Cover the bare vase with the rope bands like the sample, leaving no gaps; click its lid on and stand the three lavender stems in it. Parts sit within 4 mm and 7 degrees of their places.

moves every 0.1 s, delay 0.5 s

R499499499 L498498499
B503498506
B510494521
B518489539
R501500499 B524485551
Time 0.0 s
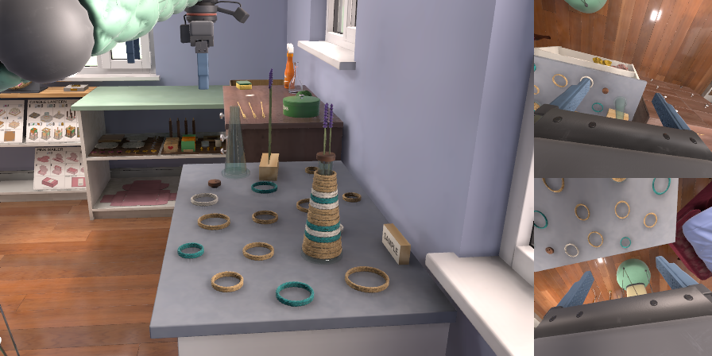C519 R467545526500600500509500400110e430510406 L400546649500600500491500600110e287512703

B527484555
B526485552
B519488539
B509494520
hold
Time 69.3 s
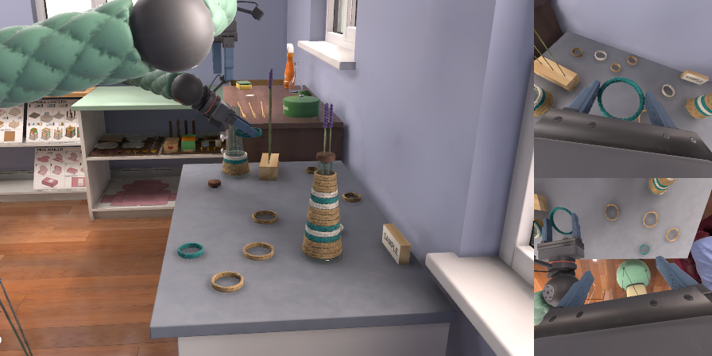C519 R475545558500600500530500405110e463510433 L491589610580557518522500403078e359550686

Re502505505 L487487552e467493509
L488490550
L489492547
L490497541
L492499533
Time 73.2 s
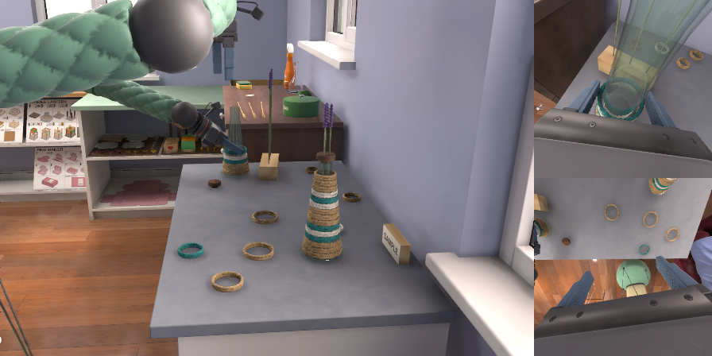C519 R475545558500600500530500405110e463510433 L478622670580557519523500403078e318557699

L492492497
L483486493
L473478485
L468474476
L473476462
L482483450
L495492442e526505497
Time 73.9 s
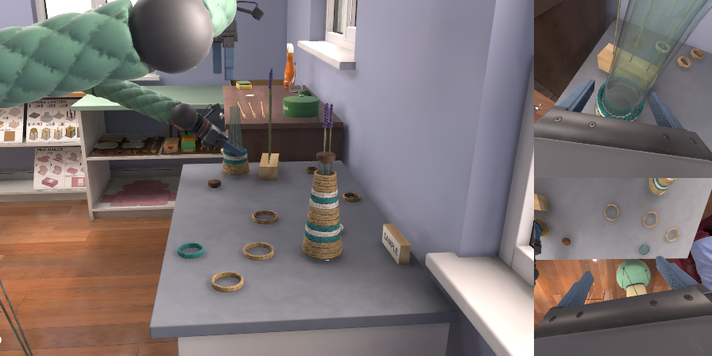C519 R475545558500600500530500405110e463510433 L477623670580557519523500403095e318557699

L504498440
L510502441
L513504441
L515505442
L516506442
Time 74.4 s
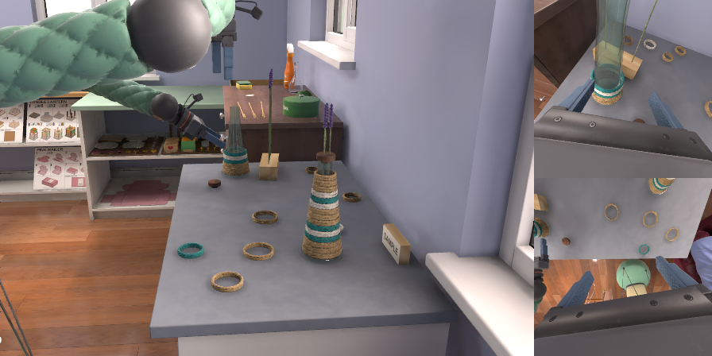C519 R474544557500600500530500405110e463510433 L464612655580557519523500403095e310554700

L516506443500499500500e556516480
L516507444e556515477
L517506444
L517507444
L516507444500501500500
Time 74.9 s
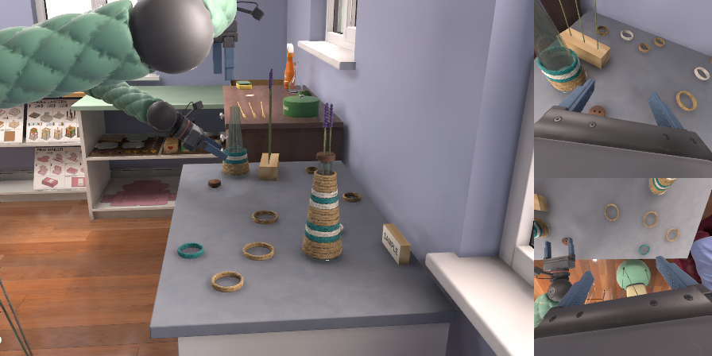C519 R475545558500600500530500405110e464510433 L469614626580557519523500403095e330560696

L516507444
L516506442501503499500
L517507443501505500500e544512466
L517508441500507500500e541511466
L517507442500508500500e538510466
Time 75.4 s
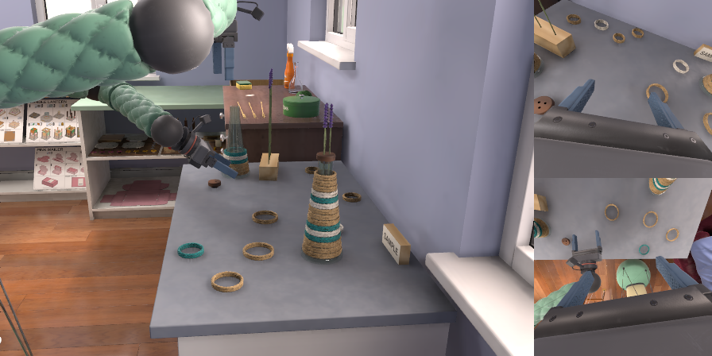C519 R475545557500600500530500405110e464510433 L477618599579558520524500403095e357568684

L516507442500509500500
L516507442500511500500
L515508443500511500500
L514508448500511499500
L512507454499510499500
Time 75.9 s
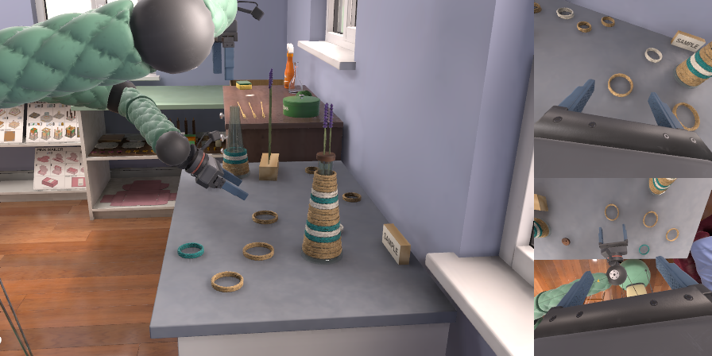C519 R475545557500600500530500405110e464510433 L486623567580557515518500402095e380575667

L509506463499509500500
L507505471500507500500
L505503478500506500500
L503502484500504500500
L502501489500503500500
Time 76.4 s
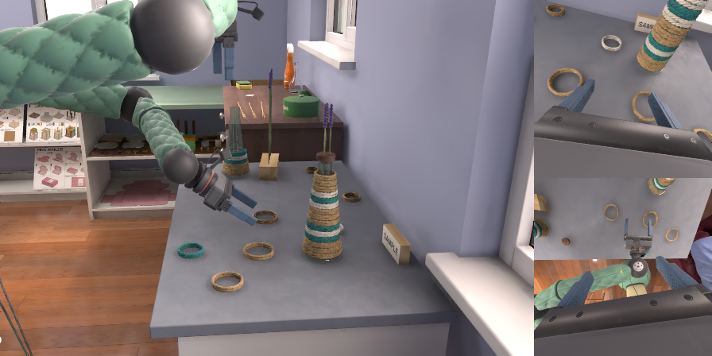C519 R475545557500600500530500405110e463510433 L495628538582557500500501400095e395580650

L501501494
L500499498
hold
L498498500
hold
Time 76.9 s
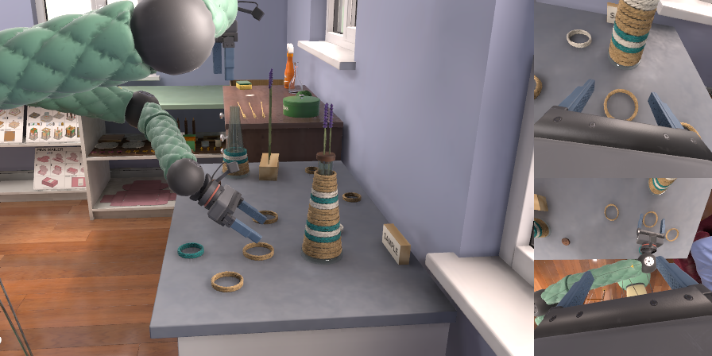C519 R475545557500600500530500405110e463510433 L498631524581557491488500401095e401581642

hold
L499499500
hold
L499499501
L499499502
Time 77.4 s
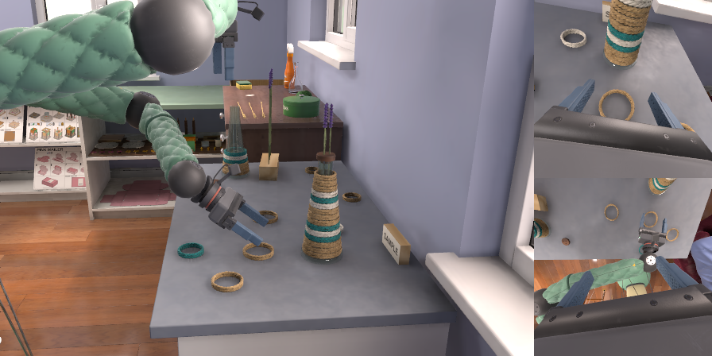C519 R475545557500600500530500405110e463510433 L499631522581558489487500401095e402581641

hold
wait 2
L499507500
L499515501
L498521501
L499521501
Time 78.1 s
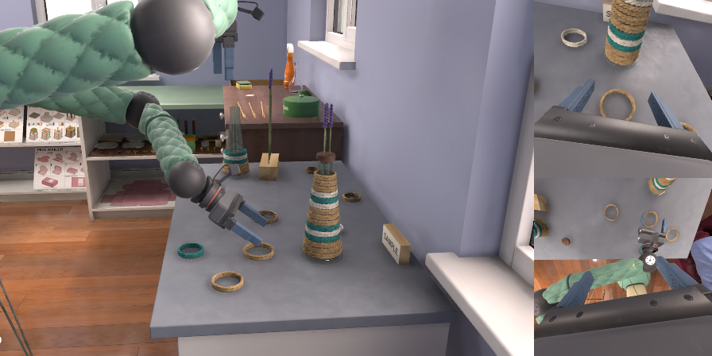C519 R475545557500600500530500405110e463510433 L499631522581558489487500401095e402581641

L499518500
L499510500
L499503500
hold
hold
L499499500500500500472
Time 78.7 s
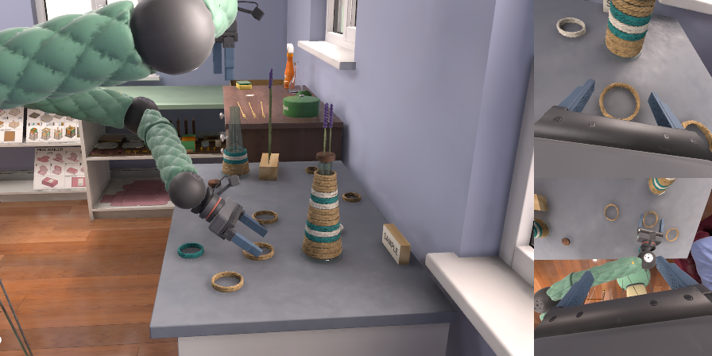C519 R475545557500600500530500405110e463510433 L499640522581558490487500401095e401586640

hold
hold
hold
hold
hold
L498494501
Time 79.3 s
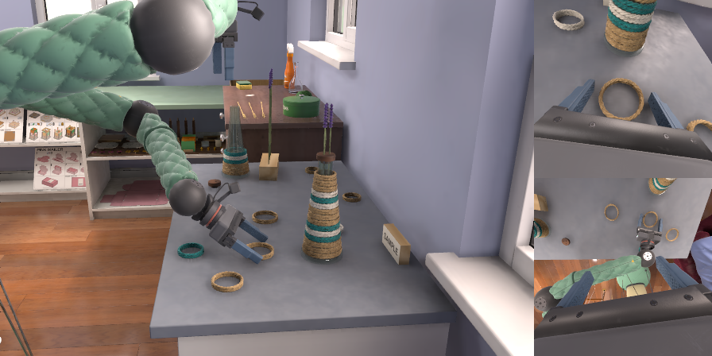C519 R475545557500600500530500405110e463510433 L499643522581558489487500401095e400588640

L498487502500500500490
L498479509
L496475521
L494472534500499500500
L492471543499498500500
L492471548500498499500
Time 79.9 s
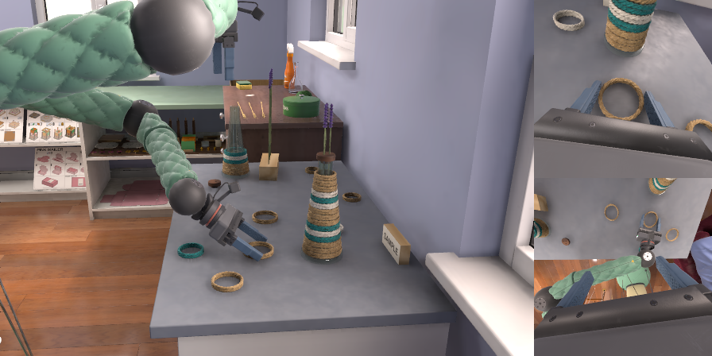C519 R475545557500600500530500405110e463510433 L499642523581558489487500401074e400588640

L492473550500498500500
L492474550500497500500
L492474551500497500500
L491475551500498500500
L491475550500498500500
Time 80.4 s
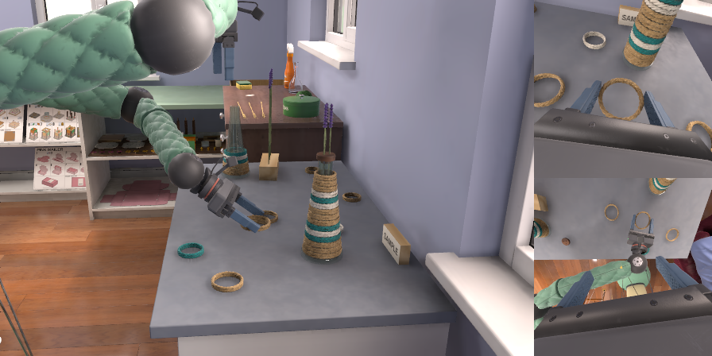C519 R475545557500600500530500405110e463510433 L497629538581557491489500401074e395579651

L492476551500498500500e470479526
L492475551500498500500e469478525
L492475552500497500500e468478524
L491475551500497500500e467482522
L491475550
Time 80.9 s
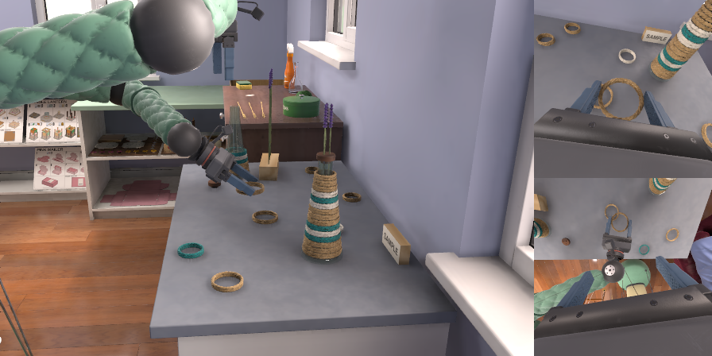C519 R475545557500600500530500405110e463510433 L493617561582557494492500400074e380568669

L492475549501498500500
L492475550501497500500
L492475550500497500500
L492474551500497500500
L492475549500498500500
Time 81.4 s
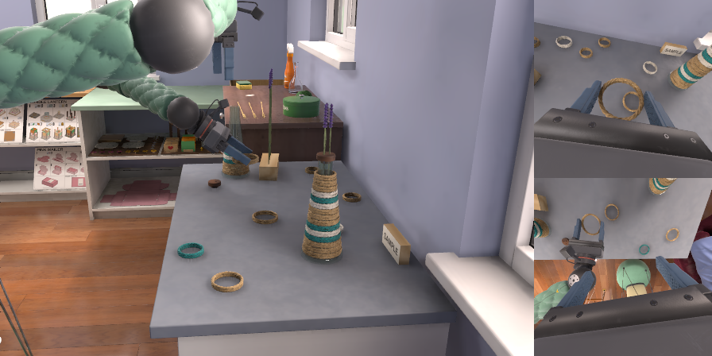C519 R475545558500600500530500405110e463510433 L489604591582557497497500400074e362557684

L491475549500498500500
L491475551500498500500
L491476551500497500500
L492478551e476488506
L492480551501498500500
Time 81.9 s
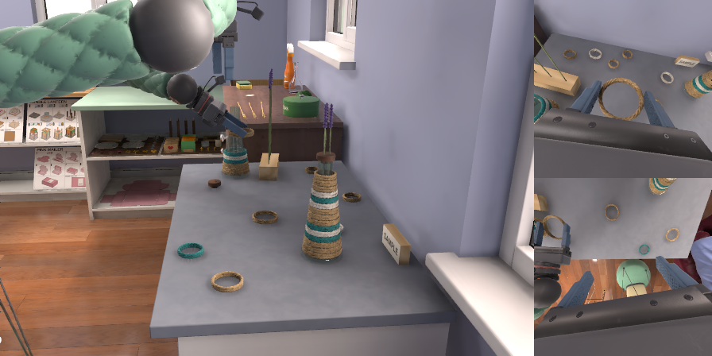C519 R474545558500600500530500405110e463510433 L486592618582557501501500400074e343548693

L492485549501497500500
L492490543
L493494537500498500500
L494498530
L496501523500499500500
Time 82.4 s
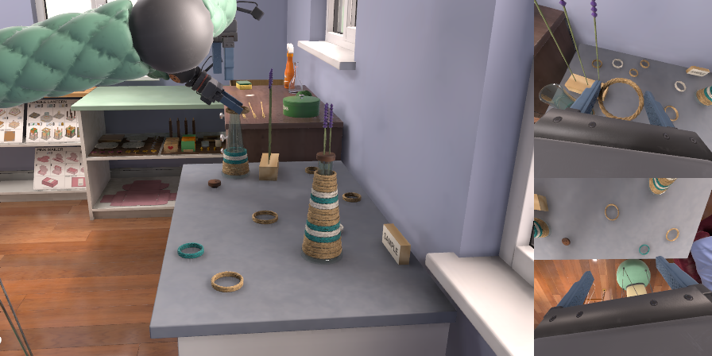C519 R475545558500600500530500405110e463510433 L482581645582557504505500400074e325542699

L497502516
L497502511500499500500
L498501506
hold
L499499500
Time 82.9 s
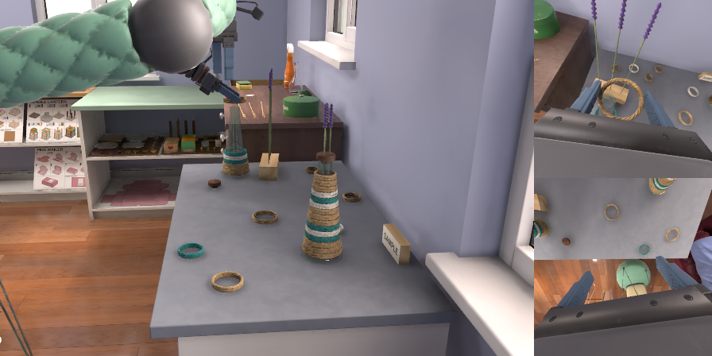C519 R475545558500600500530500405110e463510433 L479578665582557507508500400074e314540700

hold
hold
hold
hold
hold
